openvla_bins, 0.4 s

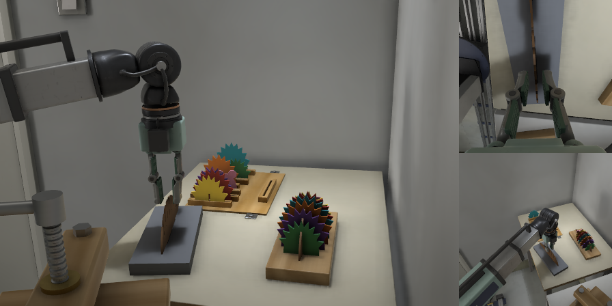R -109 72 857, 4 96 28, 100 -2 -6, 20. Base. Camera 401, -3 -96 -28

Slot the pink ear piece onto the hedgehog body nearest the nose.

142 108 151 130 175 142 43 128 128 128
